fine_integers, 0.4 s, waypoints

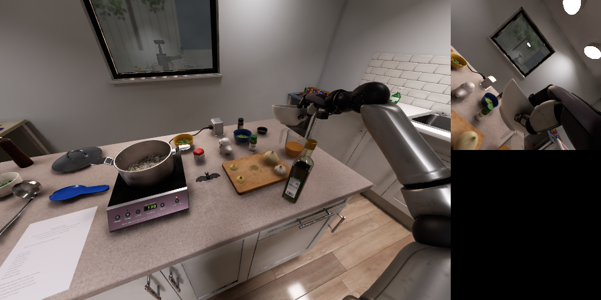R 533 -447 1254, 49 2 -87, 87 -5 49, 0, tips 13 31 103, 17 43 104, 6 41 103, -9 41 101. Base. Head -19 35. Camera 134 -32 1465, 77 -26 -58, -32 -95 0
53330,-44680,125421,19846,19048,5403,0,1344,3114,10286,1743,4316,10447,593,4145,10298,-873,4131,10124,0,0,0,-3278,6182

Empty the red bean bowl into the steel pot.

56246,-32997,125421,19373,19908,6316,0,1490,6608,8185,1561,2186,9233,390,3239,9699,-865,3314,9647,0,69,0,-3221,6185
